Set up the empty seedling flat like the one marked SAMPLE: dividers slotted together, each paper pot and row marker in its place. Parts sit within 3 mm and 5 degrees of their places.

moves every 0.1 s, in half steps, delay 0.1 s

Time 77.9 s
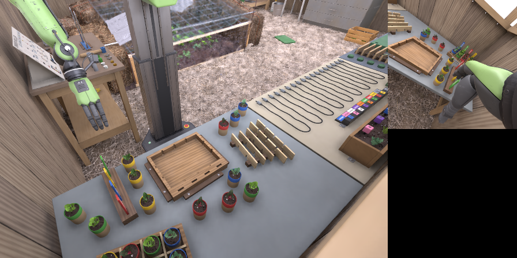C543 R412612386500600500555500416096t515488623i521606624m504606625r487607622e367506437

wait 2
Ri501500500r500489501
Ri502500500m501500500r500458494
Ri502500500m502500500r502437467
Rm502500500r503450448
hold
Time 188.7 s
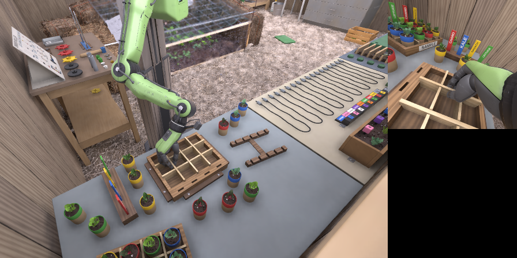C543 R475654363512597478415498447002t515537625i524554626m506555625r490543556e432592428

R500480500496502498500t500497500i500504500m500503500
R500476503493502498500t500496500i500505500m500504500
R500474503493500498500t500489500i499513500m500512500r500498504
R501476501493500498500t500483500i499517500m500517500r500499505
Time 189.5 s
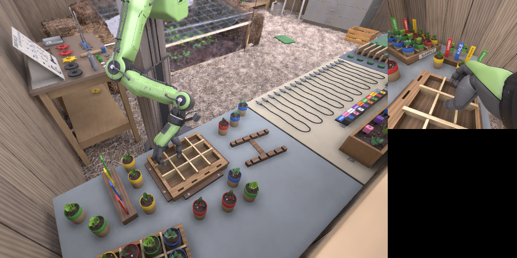C543 R475647363513595472415497448055t515511624i523581625m506580625r490541562e427589426

hold
R500500500500500500500
R500498500
R500490500e500492500
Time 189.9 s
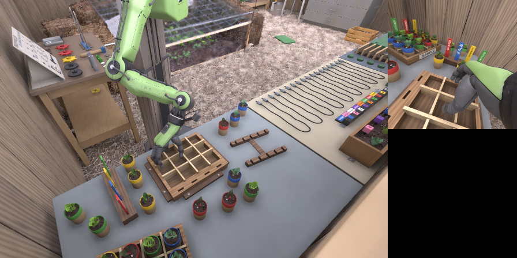C543 R475647363514595471415497448068t515505624i523588625m506588625r490541565e427589426

R500476500e500476500
R500466500e500464500
R499466501e500466500
R499480501e500480500
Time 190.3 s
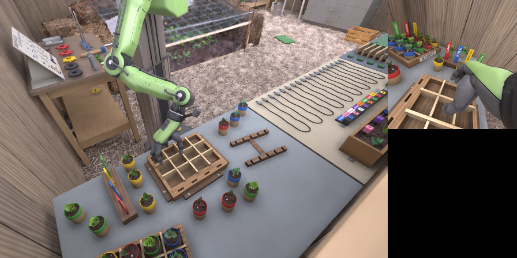C543 R475641362514595472415497448068t515505624i523588625m506588625r490541565e427585426

R500494500
hold
hold
hold
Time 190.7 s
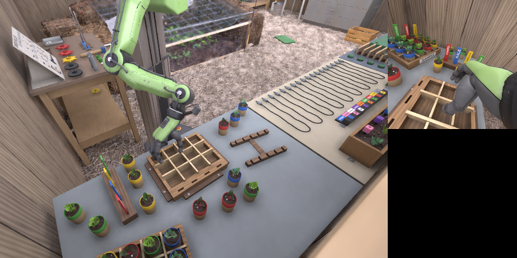C543 R475640362514595472415497448068t515505624i523588625m506588625r490541565e427582426

R503498503
R510498507503494500500
R519500515507486502500
R534500528511476503500
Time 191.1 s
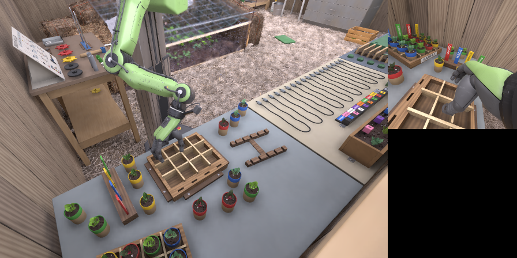C543 R477640364514595473417497445068t515505624i523588625m506588625r490541565e427582427

R551498540514466503500
R568498554518452505500
R585498566520442504500
R592496573518436502500
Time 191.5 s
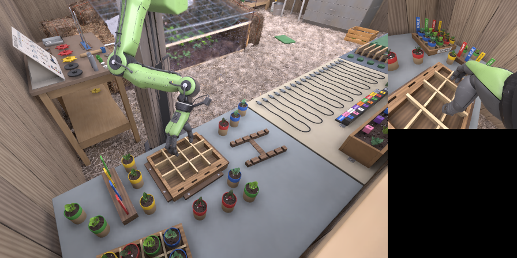C543 R489640374517598490437502423068t515505624i523588625m506588625r490541565e429585430

R596496581517432501500
R597496585513432499500
R600496588510432496500
R599496591506432495500
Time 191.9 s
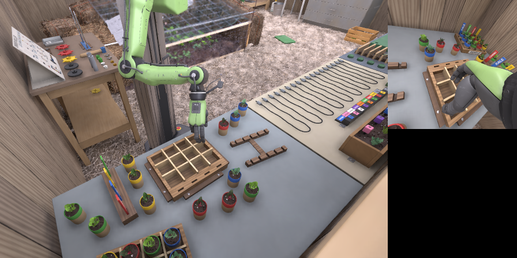C543 R510638392516598509482512402068t515505624i523588625m506588625r490541565e435592438

R598496595503434492500
R596494596502436490500
R595494597498438489500
R595496600496440487500
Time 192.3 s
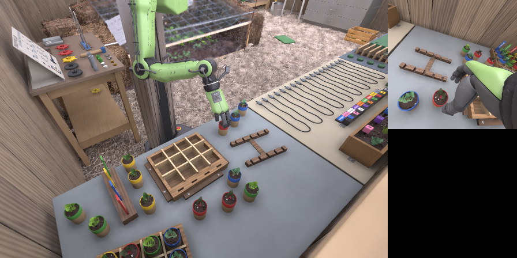C543 R531637412515597519531513406068t515505624i523588625m506588625r490541565e445599451

R591498602493444487500
R585500601493448487500
R577504598495456488500
R562508585496464493500
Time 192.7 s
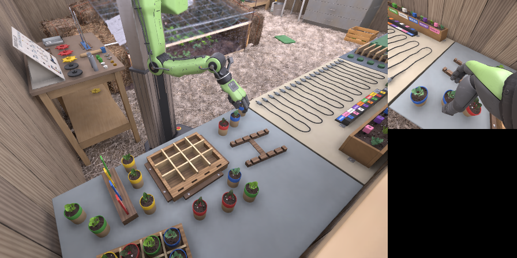C543 R550637434516597520567505426068t515505624i523588625m506588625r490541565e457603469

R545510567496472496500
R531510548497480497500
R520508533499488499500
R509504519
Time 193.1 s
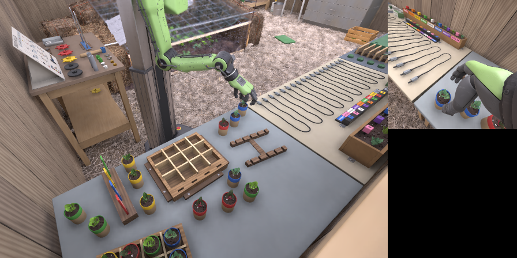C543 R559639447515597521580500440068t515505624i523588625m506588625r490541565e465603481

hold
R500500503500500500500
hold
R500500500
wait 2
R499512501t500507500i500494500m500495500
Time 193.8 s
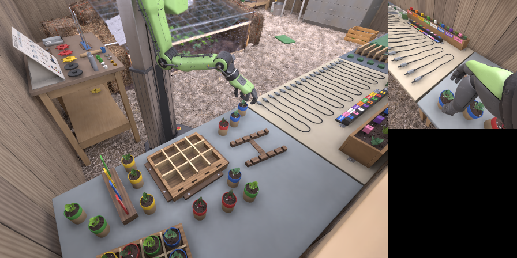C543 R559639448515597521581500441068t515505624i523588625m506588625r490541565e466602482

R497524503
R499536501500502500500m500495500
R500542500t500504501m500498500
R500538500t501509500i500495500m500496499r500500498
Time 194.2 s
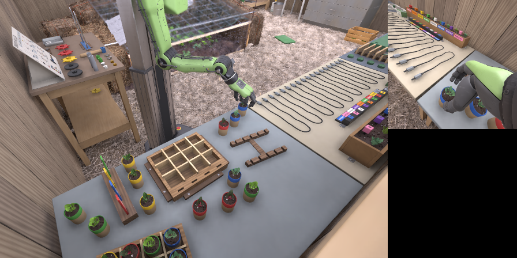C543 R559645448515597521581500441056t515511624i523582625m506583625r490541565e465602482

R499530499t500500501i500499500m500499500r500500501
R499516499t500498500
hold
hold
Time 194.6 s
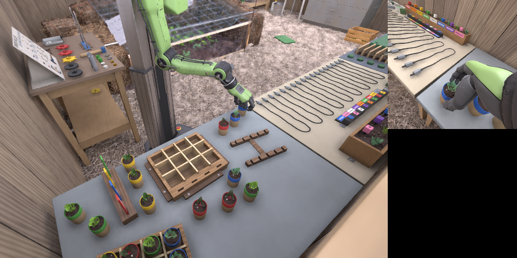C543 R559650448515597521580500440053t515513625i523581625m506581625r490541566e464602482

hold
Rt500505500i500495501m500495500
hold
Rt500505500i500495500m500495500
Rt500504500i500494500m500495500
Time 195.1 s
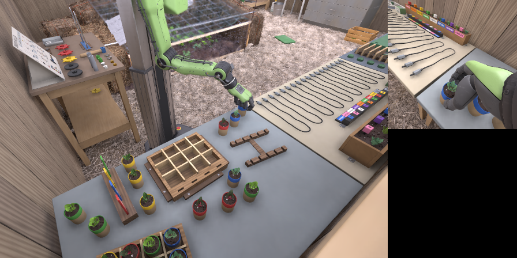C543 R559650448515597521580500440046t515516625i523577626m506577625r490541566e464603482

Rt500504500i500494500m500495500
Rt500504500i500499500m500495500
Rt500501500i500498500m500499500
Rt501506499i500497499m500499499r500500499
Rt501509498i500494499m500497499r500500497
